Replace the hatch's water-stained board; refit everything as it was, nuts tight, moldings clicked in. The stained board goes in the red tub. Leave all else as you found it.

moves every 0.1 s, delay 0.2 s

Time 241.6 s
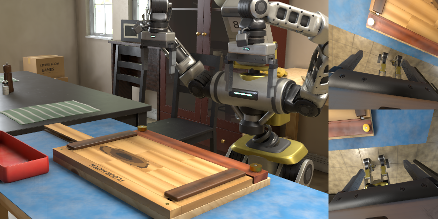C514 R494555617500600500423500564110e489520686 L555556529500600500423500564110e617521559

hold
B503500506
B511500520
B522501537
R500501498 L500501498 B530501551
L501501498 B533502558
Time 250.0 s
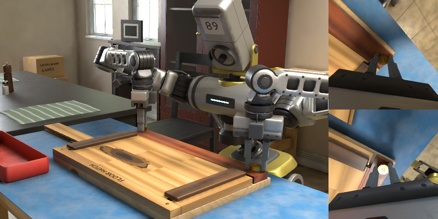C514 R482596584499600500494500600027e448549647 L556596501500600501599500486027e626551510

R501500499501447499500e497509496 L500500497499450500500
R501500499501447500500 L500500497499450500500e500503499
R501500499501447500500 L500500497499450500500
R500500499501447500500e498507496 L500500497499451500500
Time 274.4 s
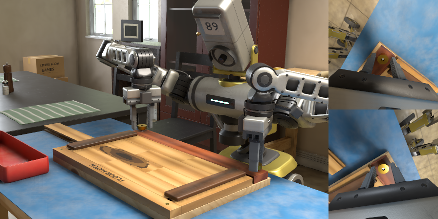C514 R483595584500600500597500523042e451542649 L556595500500600500443500418042e626557508

R500500500500543500500e506489503 L500500500500552500500e500500500
R500500500500543500500 L500500500500552500500
R500499500500543501500 L500499500500552500500
R500500500500542500500 L500501500500551499500
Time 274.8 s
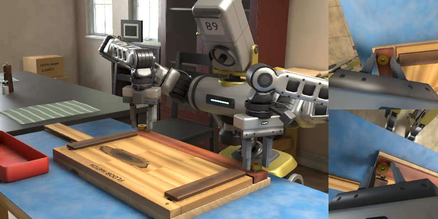C514 R482595584500600500591500459042e453538650 L556595500500600500402500482042e625557507

R501500500500529500500 L500500500500535500500
L500500500500514500500
R500500500
R500500500500500500460 L500500500500500500460
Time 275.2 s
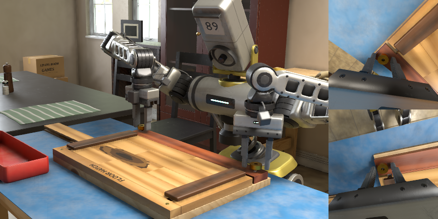C514 R483595584500600500567500425042e455536650 L556595500500600500406500533042e625559507

R500500500500500500460 L500500500500499500460
R501500499500500500473 L500500500500499500490
L500500500500500500490
R501500500499498500500 L500500500500499500490
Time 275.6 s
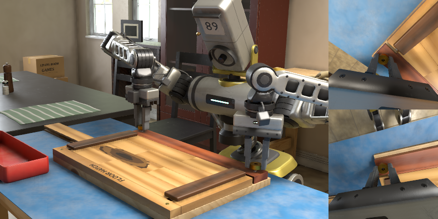C514 R482595584500600500566501425027e455536650 L556595500500600500405500532027e625559507

R501500500500483500500 L500500500500483500500e501495502
R501500499500464499500e496506499 L500500500500462500500
R501500499500454499500 L500500500500451500500
R501500499500452500500 L500500500500449500500
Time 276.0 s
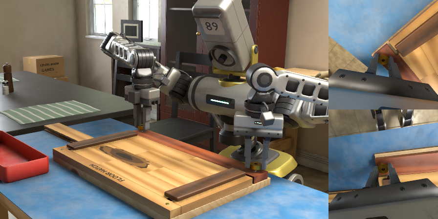C514 R482595584500600500583500445027e454537650 L556595500500600500400500505027e625557507

R500500500500452499500 L500500500500449500500
R500500500500452499500e495510498 L500500500500449500500
R500500500500452500500 L500500500500449500500
R500500500500452500500 L500500500500449500500e501495502
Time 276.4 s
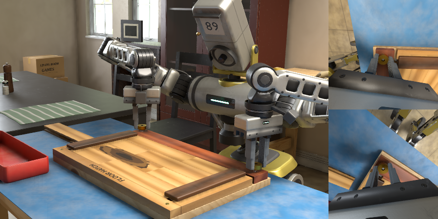C514 R483595584500600500599500514027e451542649 L556595500500600500424500435027e626557508

R500500500500452499500 L499500500500449500500
R500500500500452500500 L499500500500449500500
R500500499500453500500e497508497 L499500500500449500500
R500500499501453500500 L499500499500449500500
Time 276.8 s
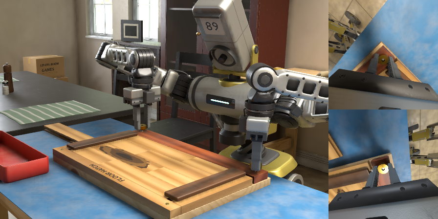C514 R483595584500600500565501576027e449546648 L556595501500600500491500400027e626556508

R500500499500452500500 L499500499500449500500e501495502
R500500499500452500500 L499500499500449500500
R500500499500452500500 L499499499500449500500
R500500499500452500500e498506497 L499499499500448500500
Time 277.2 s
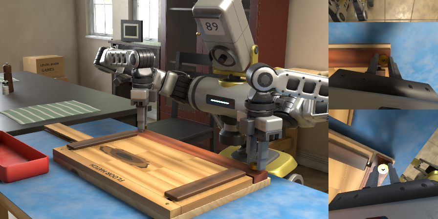C514 R483595584500600500500500600027e448550646 L556595501500600500563500422027e626554509

R500500499500452500500 L499499499500448500500
R500499499500452500500 L499499498500449500500e501495502
R500499499500453500500 L500499498500449500500
R500499499500453500500 L500499498500449500500
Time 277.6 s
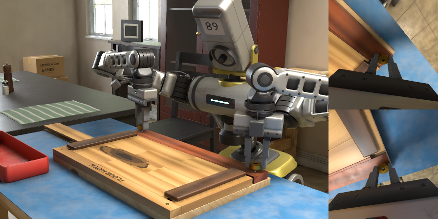C514 R483595584500600500433500575027e446554645 L556595501500600500599500488027e626553509

R500499499500452500500e498506496 L500499498500449500500e500495502
R500499499500453500500 L500499498500450500500
R500499499500468500500 L500498499499466500500
R500498499 L501497499499486499500
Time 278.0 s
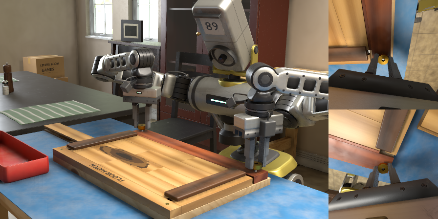C514 R483595584500600500401500513027e445557644 L556595501500600501580500560027e626551510

R500497499
L500499499500500500500
hold
R500499499500500500500
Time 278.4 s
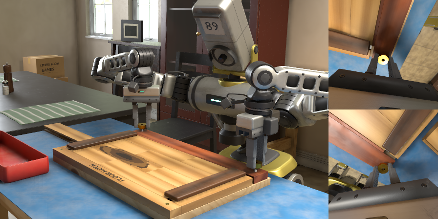C514 R483594584500600500400500502027e445558643 L555594501500600500572500569027e626551510

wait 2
R500493499 L501492499
R500486500 L501484498500501500500
R497484502 L503485496500505500500
R495488505500502500500 L504490496500513500500
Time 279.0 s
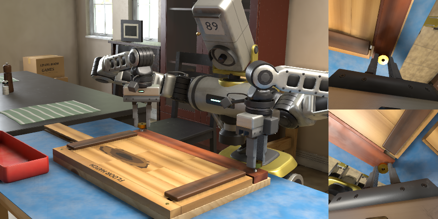C514 R482592584500600500400500502027e446556643 L556592500500600500572500569027e626550510

R495493505500513500500e503488511 L504494496500528500500
R497497504500526501500e505483513 L504497495500543500500e501502500
R496499504500538500500e504487512 L505499494500551500500e502503500
R495500506500545500500e502492512 L506500493499553500500e503506499
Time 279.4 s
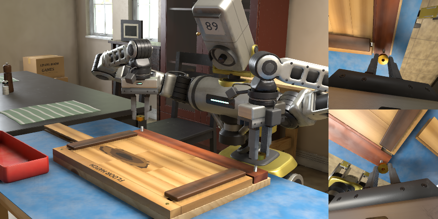C514 R481588586500600500401500516027e447552647 L557588499500600500590500543027e626551510

R493501508500547500500e502494514 L506501492499554500500e503507499
R492501509500548500500e502495515 L507501492500555500500e503507499
R491501509500549500500e502496515 L507500492500555500500e503507499
R491501509500548500500e502496515 L507501491500554500500e503506499
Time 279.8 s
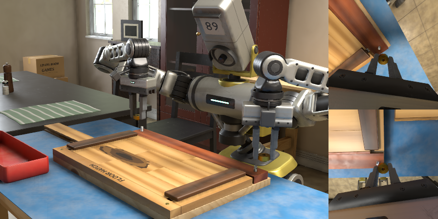C514 R478588588500600500432500574027e448549653 L560588495500600500594500465027e628553510

R492501509500548500500e502497515 L506501491500554500500e503506499
R492500509500549500500e503497514 L506501492500555500500e503505500
R492501509500548500500e503497513 L507501491500555500500
R493502508500548500500e503497512 L507501491500555500500
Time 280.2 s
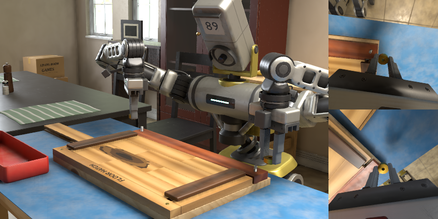C514 R474588592500600500499500600027e449547659 L563588492500600500539500408027e629556510

R495503506500545500500 L506502492500555500500
R495504505500540500500 L506504493500553500500
R495508505500525500500 L505505494500545500500
R495513505500510500500 L504509495500534500500
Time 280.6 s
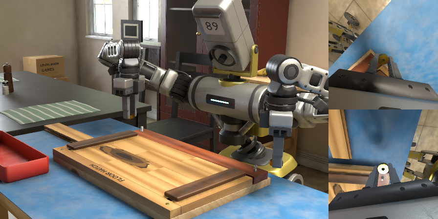C514 R472589596500600500563500577027e450547664 L566589488500600500459500409027e630559509

R497520504500503500500 L503516497500519500500
R499525502 L502523499500507500500
R499524500 L500526499
R500519500e499504500 L500525500
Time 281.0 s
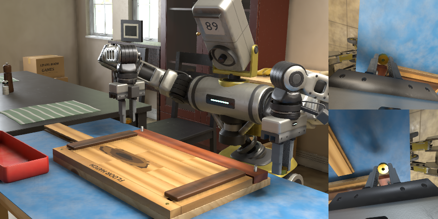C514 R470596597500600500575500566027e449551666 L567595486500600500425500434027e632562510

R500515500 L500519500
R500511500500500500515 L500513500500500500515
R500506500 L500507500500500500500
L500503500
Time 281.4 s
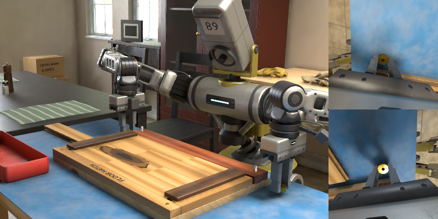C514 R470605597500600500575500566027e448553666 L567604486500600500425500434028e633565510

R500500500
hold
hold
hold
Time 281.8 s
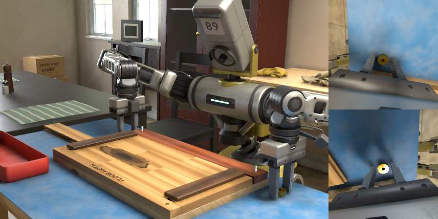C514 R470606597500600500575500566042e448553666 L567606486500600500425500434042e634566510

R500492500 L500491500
R500484500500500500486 L500484500500500500486
R502484498 L498484502e497491500
R503489496 L497488504
R506495492 L493494506
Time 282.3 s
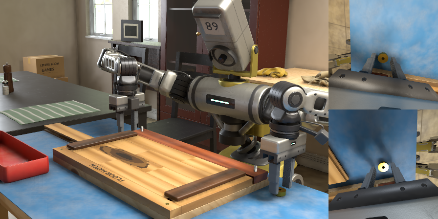C514 R470601597500600500575500566028e448551666 L567601486500600500425500434028e633563510

R509500489 L490500510
R510503488 L489503512
R510503488 L489503512
R508503489 L490503510
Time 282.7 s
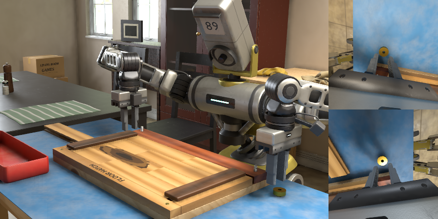C514 R473600594500600500575500566028e448549660 L564600490500600500425500434028e631562509

R506502491 L492503508
R506502493 L494502507
R506501494 L495501506
R504501496 L496501505
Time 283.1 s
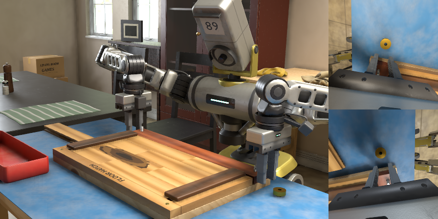C514 R476601589500600500575500566028e448548655 L560601494500600500425500434028e629560508

hold
hold
R504490496e504492499 L496491505
R504480496 L496480505
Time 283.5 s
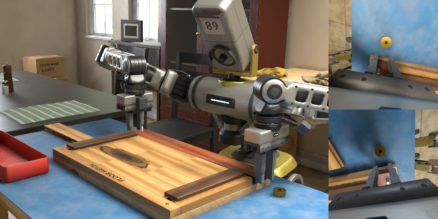C514 R476601589499600501575500566028e448548655 L560601494501600499425500434028e628560508

R504474495 L497474505
R505476496 L497476505
R508482499 L500481508
R512487503 L504487512e505495504
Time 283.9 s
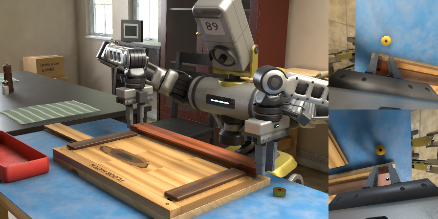C514 R477593589499600502575499566028e450544655 L560593494501600499425500434028e627558508

R519493508 L511494517
R525498513 L516499522
R527500515 L518501524
R525502514 L517502523
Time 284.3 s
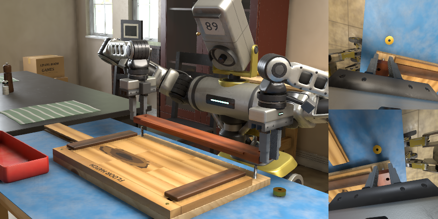C514 R481589593499600502575499566028e451542658 L565589498501600499425500434028e632559510

R520506510 L513505519
R516510505e501498503 L508510514
R510517501 L502518510
R506523497 L498525507
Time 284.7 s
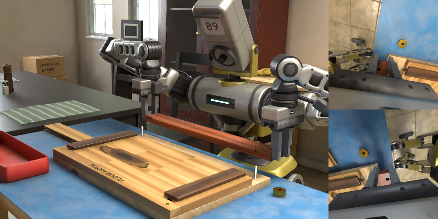C514 R489592600499600502575500566028e452542660 L573591505501600499425500434028e638565513

R504525495 L496526505
R504522495 L496522504
R504516495 L496517505
R504511496 L497513505
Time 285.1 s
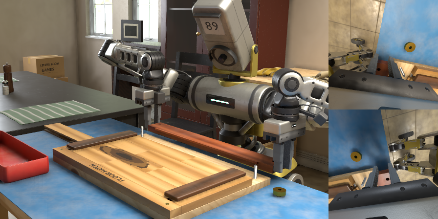C514 R490601601499600502575499566028e450545659 L573601506502600499425500434028e641569514

R502506498 L499507502
R499502500 L501502499
R497501503 L503501497501500501500
R496500504 L504501496
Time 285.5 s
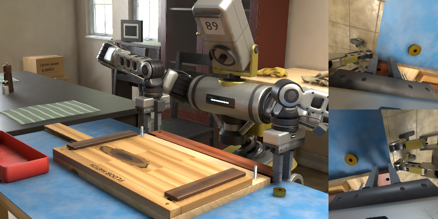C514 R490606601500600501575500566028e449547660 L573605506501600499425500434028e642571515

R498500503 L503500497
hold
hold
hold
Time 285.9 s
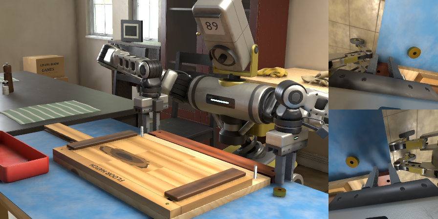C514 R489606602500600500575500566028e449548662 L575606505500600500425500434028e643572515

R500488500 L500488500
R500476500e506489504 L500476500
R500469500e507486504 L499469500
R499468500e507488502 L499468500
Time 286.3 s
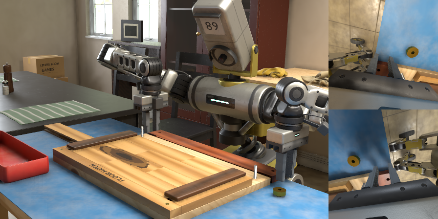C514 R489601602500600500575500566028e450546663 L575601505500600500425500434028e642570515

R498473497 L496473498
R495479493500498500534 L492480496500502500534
R491487487500489500500 L486488493500511500500e487483495
R487495482500478500500 L480494489500522500500e484482494
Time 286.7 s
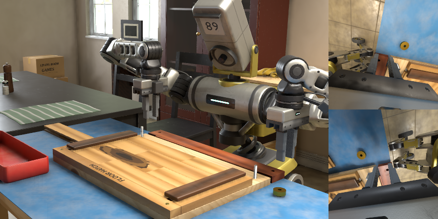C514 R488589601500600500574500567028e452542663 L573589504500600500424500435036e638565513

R479499472500469500500 L470498484500531500500e477481491
R473501463500463501500 L460501479500537500500e467480488
R470502459500460501500 L455502476500540500500e461481488
R470501459500459500500 L455501476500541500500e459485489
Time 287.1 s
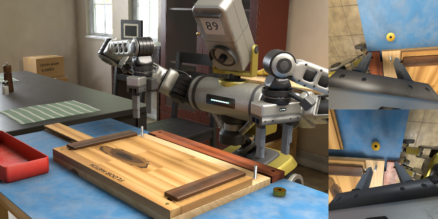C514 R480587589500600500540500592062e450544654 L560587497500600500404500473062e627556509

R470501458500459500500 L455501477499541501500e457487491
R469501458499459500500 L454501476499541501500
R470501459499459500500 L455501476499541500500
R472501462499461501500 L458501478500539500500
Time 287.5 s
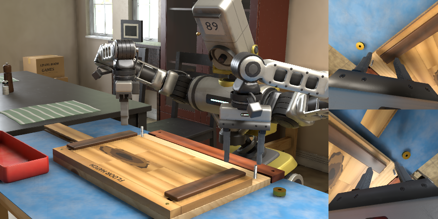C514 R467588571501600500479500598062e449548639 L541588486500600500406500534062e608550504

R479502471499469501500 L469502484500531501500
R487503482500478501500 L481504490499522501500
R492508489500488501500e502503492 L489509494499512501500
R494515492e500504496 L492514495
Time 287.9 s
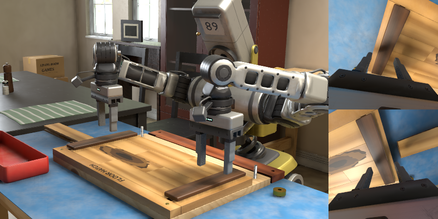C514 R457589558500600501437500578062e451551628 L527589479500600500432500573062e593550503

R497518496e498506499 L495517497500500500500
R499516499 L498516499
R500511500 L500511500
R500506500499500500460 L501506500500500500460
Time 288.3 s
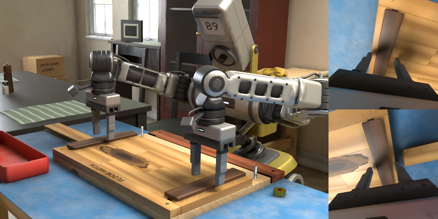C514 R456595556500600501434499575062e451553627 L524595478500600500434500575062e591553503

R500502500500500500460 L501502500500500500460
R500500500500500500460 L500500500500500500460
R500500500500500500490 L500500500500500500490
R500500500500500500490 L500500500500500500490
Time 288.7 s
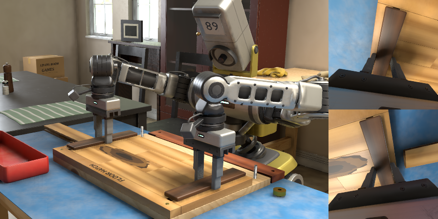C514 R456597556500600500434500575041e450554627 L524597478500600500434500575041e591553502

R500500500500500500490 L500500500500500500490
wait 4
R500496500 L500496500
R500491500 L500492500
R500487500 L500487500
R500485500 L500482500
R500487500 L500486500
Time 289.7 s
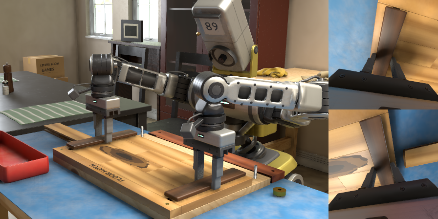C514 R456594556500600500434500575041e451553627 L524594478500600500434500575041e591552503

R500486500 L500487500
R501490500 L500490501
hold
hold
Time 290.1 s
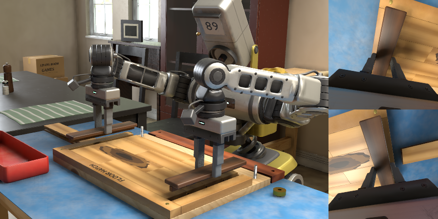C514 R456589556500600500434500575041e452551626 L524589478500600500434500575041e590550503

hold
R499500512500504500500 L505500495
R499500525500509500500 L509500489e505497501
R498499537500514500500 L514500484e507499500
R498499544500517500500 L517499481
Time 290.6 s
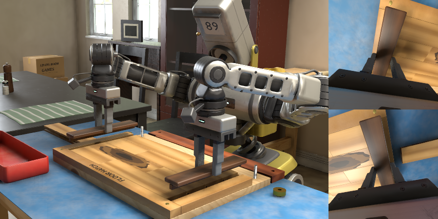C514 R456589560500600500438500578041e450551631 L526589476500600500434500575041e591550504

R498500548500519500500 L519499479
R499500550500520499500 L518499480
R499499550501519499500e499503548 L515500483
R498499550501519500500 L512501486
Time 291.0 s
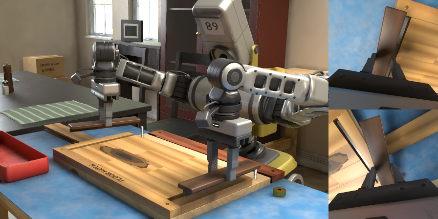C514 R455589579499600499460500592041e446553651 L533589468500600500434500575041e594551503

R498500549501519500500 L510503489
R498500547500519499500 L508506491
R498500539500518499500 L506509493
R499501530501516500500 L504512496
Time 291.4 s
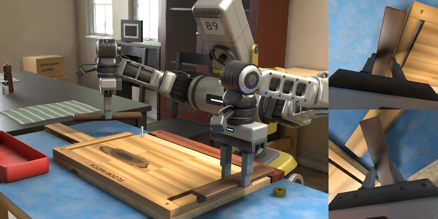C514 R454589600500600500488500599041e448557671 L538590462500600500434500575041e596552502

R499506521501509500500 L502515498
R499511516 L500517499
R499518509 L499517500
R500523503 L500514500
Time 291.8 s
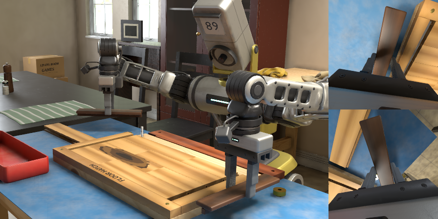C514 R453591613500600500507500600041e450561681 L540596461500600500434500575041e597555502

R500522501 L501511500
R500518500 L500509500
R500514500 L499507500
R500510500500500500519 L500506500500500500519
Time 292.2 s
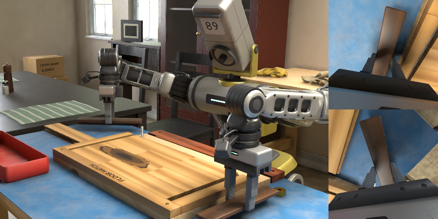C514 R453600614500600500506500600041e451565684 L540602461500600500434500575041e599557501

R500505500
hold
hold
R500500500
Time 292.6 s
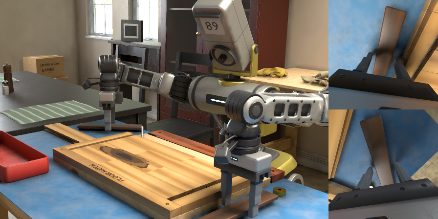C514 R453604614500600500506500600060e451566684 L540603461500600500434500575060e599558501

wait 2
R500489500 L500494500
R500477500 L500487500
R500474498e500487495 L500482500
R500477496500500500490 L499481500
